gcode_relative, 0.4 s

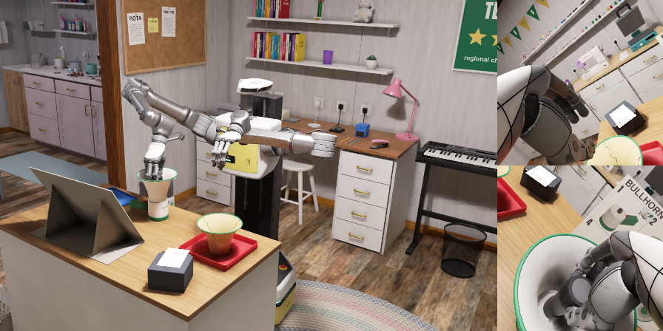R 614 -112 175, 0 0 -100, 98 22 0, 34, tips 14 25 133, 27 75 135, 7 75 134, -11 44 66. L 623 189 299, 49 9 -87, -85 -15 -50, 32, tips 15 -26 134, 25 -75 135, 7 -75 135, -11 -76 131. Base. Camera 2044 1039 881, -84 -43 -33, -46 88 3

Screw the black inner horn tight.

T1 G91 G1 X0.4 Y0.4 Z-1.1 A0.0 B0.1 C-43.3 S19.1
T1 M100 (thumb) 0.3 1.1 0.0
T1 M100 (ring) 0.0 1.6 -4.0
T2 G91 G1 X0.2 Y0.4 Z-0.2 A0.0 B0.0 C0.0 S32.5
